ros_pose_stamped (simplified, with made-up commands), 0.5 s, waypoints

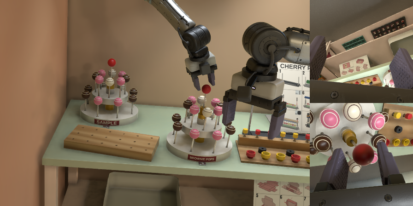R 51 -306 246, -33 11 -94, -74 58 33, 44. L 561 101 366, 0 0 -100, 0 -100 0, 94. Base. Camera 1417 456 724, -77 -54 -34, -60 80 8
right_pose: {position: {x: 0.0511, y: -0.3059, z: 0.2459}, orientation: {x: 0.440, y: -0.881, z: -0.125, w: 0.123}}
right_gripper: {position: 0.0439}
left_pose: {position: {x: 0.5607, y: 0.1007, z: 0.3658}, orientation: {x: -1.000, y: 0.000, z: 0.000, w: 0.000}}
left_gripper: {position: 0.0940}
base: {forward: 0.0000, left: 0.0000, turn_left: 0.000}

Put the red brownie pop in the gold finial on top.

right_pose: {position: {x: 0.1088, y: -0.3623, z: 0.2906}, orientation: {x: 0.439, y: -0.882, z: -0.124, w: 0.122}}
right_gripper: {position: 0.0712}
left_pose: {position: {x: 0.5607, y: 0.1003, z: 0.3658}, orientation: {x: -1.000, y: 0.000, z: 0.000, w: 0.000}}
base: {forward: -0.0001, left: 0.0003, turn_left: 0.000}
